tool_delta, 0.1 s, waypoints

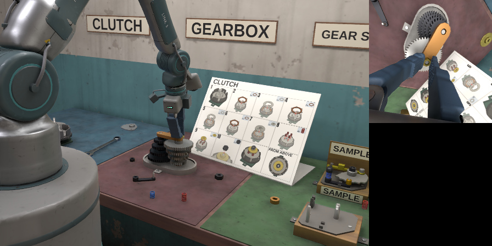R -9 374 1118, 8 97 24, 29 -25 92, 14. Base. Camera 497, 1 29 96, 100 -2 0

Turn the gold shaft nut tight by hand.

R498500503499495520486 B500500500
